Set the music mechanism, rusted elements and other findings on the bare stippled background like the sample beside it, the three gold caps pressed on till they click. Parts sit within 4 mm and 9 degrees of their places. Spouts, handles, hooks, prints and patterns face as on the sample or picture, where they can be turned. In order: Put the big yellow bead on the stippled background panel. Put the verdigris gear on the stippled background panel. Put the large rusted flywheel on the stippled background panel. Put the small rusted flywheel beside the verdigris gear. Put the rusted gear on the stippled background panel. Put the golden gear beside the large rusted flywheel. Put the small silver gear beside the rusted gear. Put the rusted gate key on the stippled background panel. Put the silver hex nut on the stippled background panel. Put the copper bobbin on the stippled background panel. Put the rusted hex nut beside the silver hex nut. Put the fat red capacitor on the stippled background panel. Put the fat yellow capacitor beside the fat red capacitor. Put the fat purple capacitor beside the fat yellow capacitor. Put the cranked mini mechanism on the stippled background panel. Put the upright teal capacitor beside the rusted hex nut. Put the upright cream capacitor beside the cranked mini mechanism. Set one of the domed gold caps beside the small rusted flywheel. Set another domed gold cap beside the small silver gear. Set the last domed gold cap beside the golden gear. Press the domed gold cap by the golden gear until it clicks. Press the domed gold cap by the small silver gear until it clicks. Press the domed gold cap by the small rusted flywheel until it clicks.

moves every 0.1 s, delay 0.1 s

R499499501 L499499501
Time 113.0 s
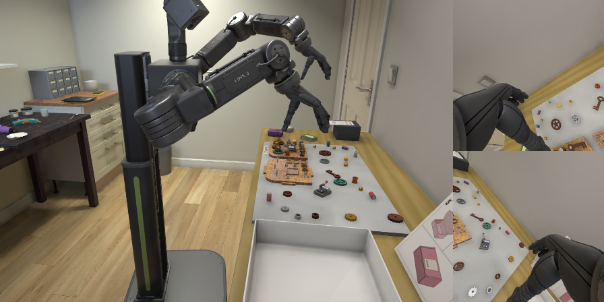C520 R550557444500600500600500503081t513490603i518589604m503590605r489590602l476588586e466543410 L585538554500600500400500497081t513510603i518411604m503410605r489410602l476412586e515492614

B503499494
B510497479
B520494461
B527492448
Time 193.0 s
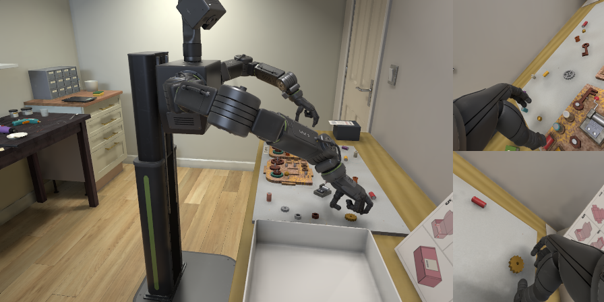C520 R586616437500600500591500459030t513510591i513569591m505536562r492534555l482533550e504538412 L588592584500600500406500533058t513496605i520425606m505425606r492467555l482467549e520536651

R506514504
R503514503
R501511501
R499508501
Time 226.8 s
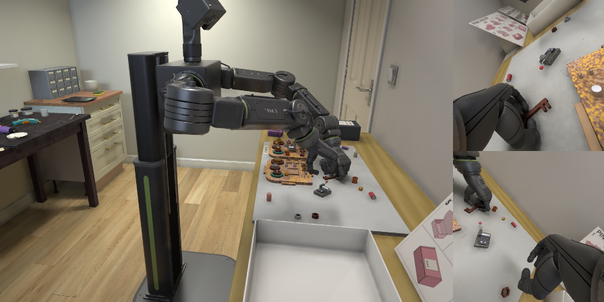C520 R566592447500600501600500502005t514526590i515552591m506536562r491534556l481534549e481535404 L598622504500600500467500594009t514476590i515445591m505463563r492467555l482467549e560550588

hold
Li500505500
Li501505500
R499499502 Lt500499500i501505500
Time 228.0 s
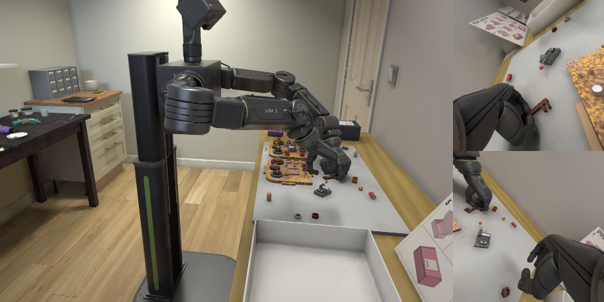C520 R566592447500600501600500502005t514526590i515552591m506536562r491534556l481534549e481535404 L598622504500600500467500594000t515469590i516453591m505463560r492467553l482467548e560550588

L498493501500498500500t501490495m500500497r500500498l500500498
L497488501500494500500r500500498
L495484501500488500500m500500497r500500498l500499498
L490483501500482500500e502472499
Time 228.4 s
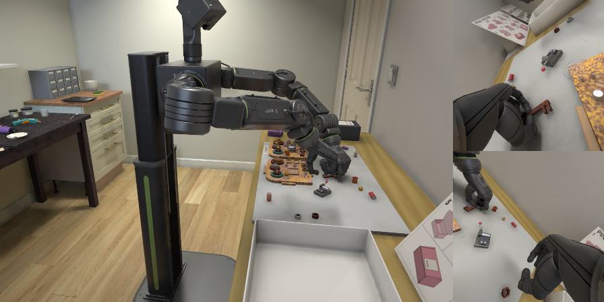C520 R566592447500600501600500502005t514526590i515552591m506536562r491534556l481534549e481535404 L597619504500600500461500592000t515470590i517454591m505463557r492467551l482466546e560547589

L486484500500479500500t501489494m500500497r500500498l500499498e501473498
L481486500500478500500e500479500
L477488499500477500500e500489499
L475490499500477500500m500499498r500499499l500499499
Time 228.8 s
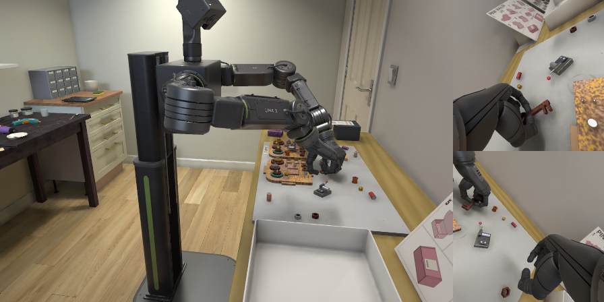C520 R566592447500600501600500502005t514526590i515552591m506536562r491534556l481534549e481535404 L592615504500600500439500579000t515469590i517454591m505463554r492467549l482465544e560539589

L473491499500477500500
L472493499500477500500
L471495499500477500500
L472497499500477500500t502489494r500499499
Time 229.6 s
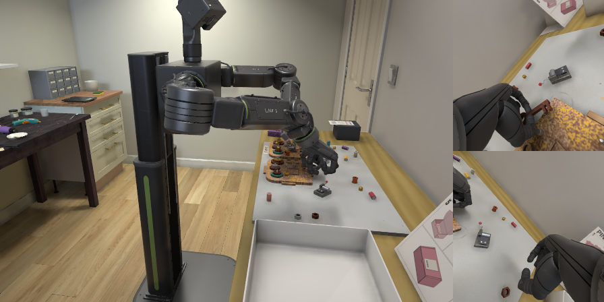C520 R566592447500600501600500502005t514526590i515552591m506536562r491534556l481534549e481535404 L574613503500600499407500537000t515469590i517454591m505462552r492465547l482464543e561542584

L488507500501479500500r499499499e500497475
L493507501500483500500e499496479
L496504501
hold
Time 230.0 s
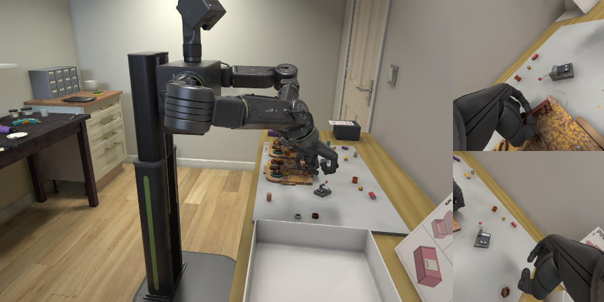C520 R566592447500600501600499502005t514526590i515552591m506536562r491534556l481534549e481534404 L571615503500600500401500517000t515469590i517454591m505462552r491464547l481464543e560541577

hold
hold
hold
L500500501500495500500e499496492
L501501502500491500500e499492489
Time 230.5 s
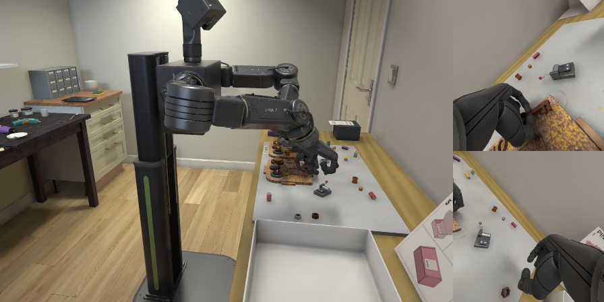C520 R566592447500600501600500502005t514526590i515552591m506536562r491534556l481534549e481534404 L571615503500600500401500515000t515469590i517454591m505462552r491464547l481464543e560541576

Re501501500 L501502502500491500500e498489485
L500502502
L499503502e499492493
Re501501500 L499502502e499492495
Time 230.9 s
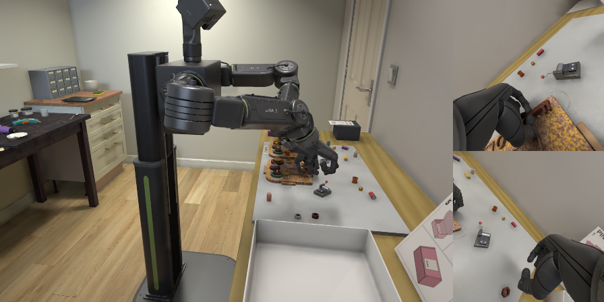C520 R566592447500600501600500502005t514526590i515552591m506536562r491534556l481534549e481534404 L572616503500600500400500507000t515469590i517454591m505462552r491464547l481464543e560538572

L500504501e499495494
L499506501
L499507501
R499499501 L499507501
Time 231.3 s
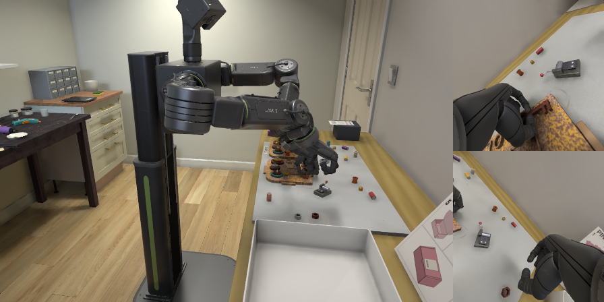C520 R566592447500600501600500502005t514526590i515552591m506536562r491534556l481534549e481535404 L572618503500600500400500507000t515469590i517454591m505462552r491464547l481464543e560537571

hold
L499502501
hold
hold
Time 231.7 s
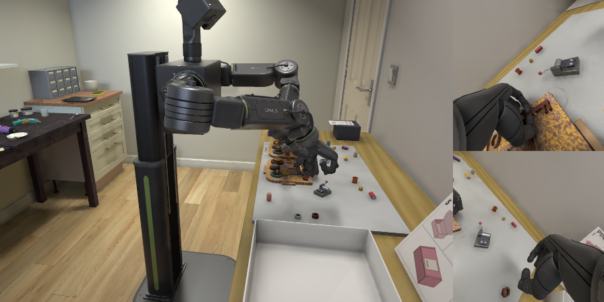C520 R566592447500600501600500502005t514526590i515552591m506536562r491534556l481534549e481535404 L572619503500600500400500507000t515470590i517454591m505462552r491464547l481464543e560538571

Rt501499501i500501502
Rt500494508i498509509
Rt500481514i498522514
Rt500469512i498530510
Rt499471505i500525503 Lt503489495
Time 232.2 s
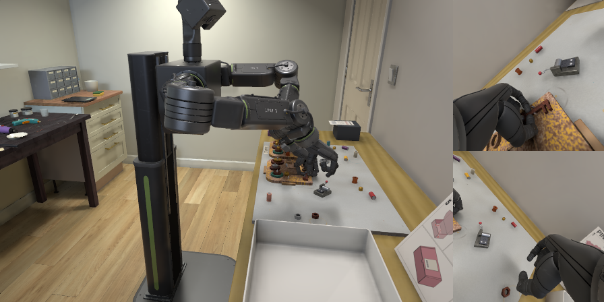C520 R566592447500600501600500502026t514514602i512569605m506536562r491534556l481534549e481535404 L572619503500600500400500507000t515470590i517454591m505462552r491464547l481464543e560538571

Rt498482499i500514498
hold
Rt499497499i500502499
hold
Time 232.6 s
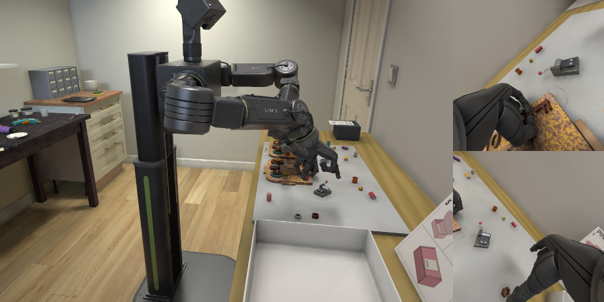C520 R566592447500600501600500502059t513491604i512589604m506536562r491534556l481534549e481535404 L572619503500600500400500507000t515470590i517454591m505462552r491464547l481464543e560538571

R497500500t500509501i500495501l501499501 Lt501495498i500506497
R494501498500501500500t500511501i500490501 L499501501t499500500i500501500
R489504495500502500500t500512501i500485502 Lt500501500i500499500
R485507493500504500500t500511500i500486501 Lt500502500i500498500
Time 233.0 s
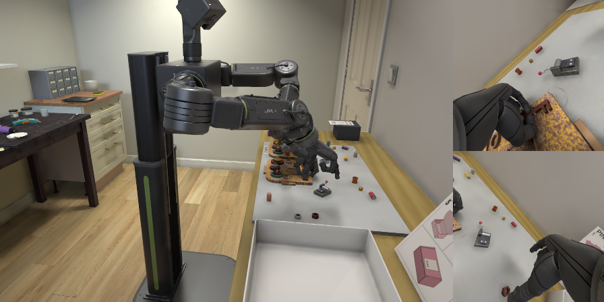C520 R565593446500600501600500501047t513499605i512581605m506536562r491534556l482533550e479535403 L572619503500600500400500507000t515470590i516454591m505462552r491464547l481464543e560538571

R481512490500505500500t500511500i500487500 L500497502t500502500i500497500
R477517488500505500500t500511500i500490500 L500489502t500503500i500497500
R474522486499506500500t500507500 L501478505500502500500t500504500i500497500
R473526487499506501500t500505499i501495499r500500499 L501466511500503500500t500502500i500497500m500501502r500500501l500500501e500476518
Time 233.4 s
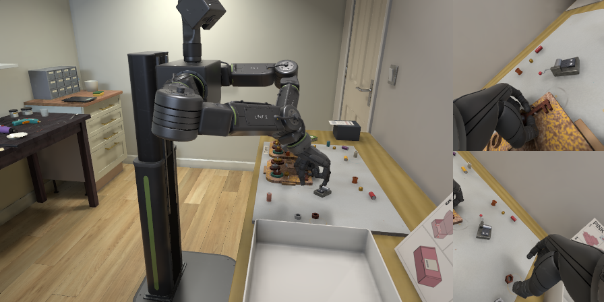C520 R559597442501600501600499496026t513512605i512565606m506536562r491534556l482533550e471539402 L572618504500600500400500508004t515473590i517450591m505462552r491464547l481464543e560536572

R475527488500506501500t500498500i500497500r501500500 L503461523500504500500i499498500m500501506r500502505l501502503e499469530
R479527490500505500500t500503500i500497500r501500500 L506460537500505500500m500502506r500501504l500501503e496462542
R485525493500505500500t500504500i500497500r500500499 L508464549500505500500m500501506r501502504l501502504e492462551
R490522496500504500500t501514498i502488498m500500498r499500498l500500498 L510469556500505500500m500500504r500500504l500500503
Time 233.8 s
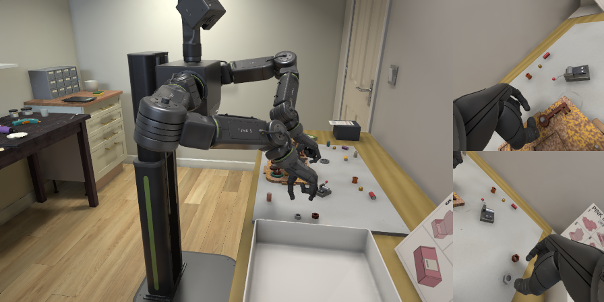C520 R551605438500600501599500490023t513513605i513562605m506536562r492534556l482533550e465542402 L573607510500600500401500512005t515474590i516448591m505464557r491466550l482466545e559528580

R494515498500503500500t500501500i500499500m500501500r499500500l500500501 L510476560500505500500i499499500m500499503r500500504l500500501
R496508499t499499500i499503500r500500501l500500501 L511481562501505500500l500500501e481485567
Rm500500501l500500501 L511485564501504500500l500500501e476489567
Rt500498500 L510487564501504500500m500500501r500500501e472498567
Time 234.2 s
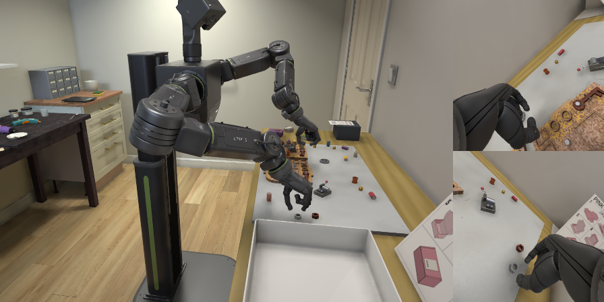C520 R549612437500600501599500486017t513519604i513559605m506537562r492534555l482533550e464544402 L577597532500600499402500519006t515474590i515447591m505464562r491466555l482466548e553518607

L510489564500504500500e467511570
L510491564500504500500e463521568
L511494565500504500500e458524564
L511495565501504500500e455525557
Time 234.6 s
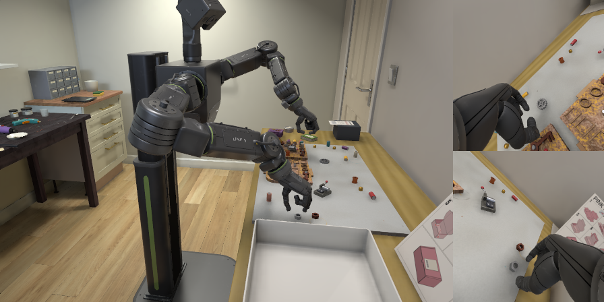C520 R549612437500600501599500486018t513518604i513560605m506536562r492534556l482533550e464544402 L582593553500600499403500523006t515474590i515447591m505464562r491466555l481466549e541523631

L511496563500505500500e453527550
L511497561501505500500e455527541
L509498554500505500500
L507499545501504500500
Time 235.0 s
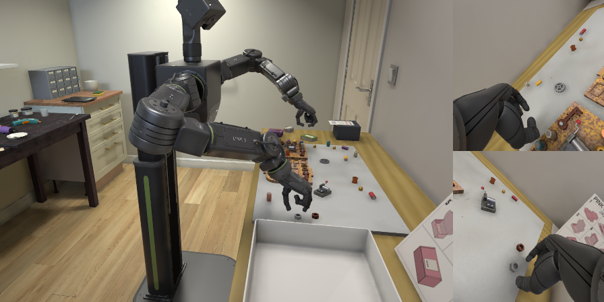C520 R549612437500600501599500486018t513518604i513560605m506536562r492534556l482533550e464544402 L586592574500600499404500529006t515474590i515447591m505464562r491466555l481466549e525532647

L504499530500503500500
L502500516
L500500506500501500500
hold
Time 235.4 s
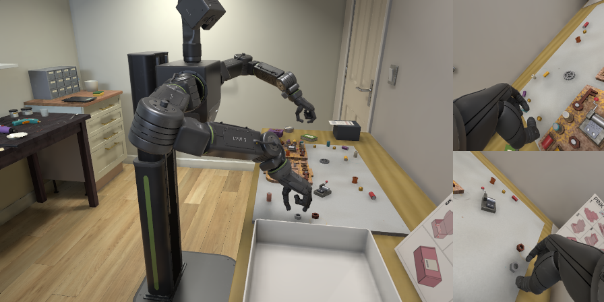C520 R549612437500600501599500486018t513518604i513560605m506536562r492534556l482533550e464544402 L588592584500600499405500532006t515474590i515447591m505464562r491466555l481466549e519535651

hold
L499499500
hold
hold
R500500499 L499499499
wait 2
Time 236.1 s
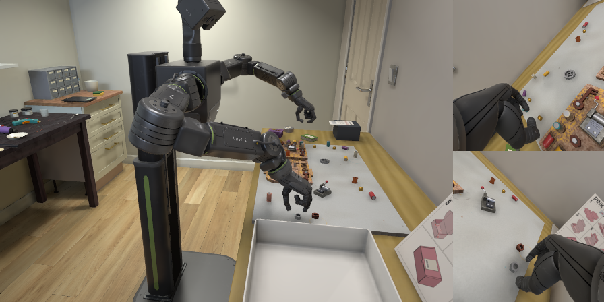C520 R549612437500600501599500486018t513518604i513560605m506536562r492534556l482533550e464544402 L588592584500600500405500532006t515474590i515447591m505464562r491466555l481466549e519535651

hold
R502502503
R504505506
R505509507 L500500500
R504512506 L500500500
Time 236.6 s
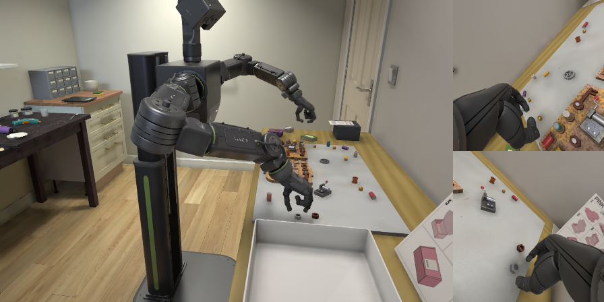C520 R550613438500600501599500486018t513518604i513560605m506536562r492534556l482533550e467543402 L588592584500600500405500532006t515474590i515447591m505464562r491466555l481466549e520535651

R502513503
R500512501
R499509500
R499507500
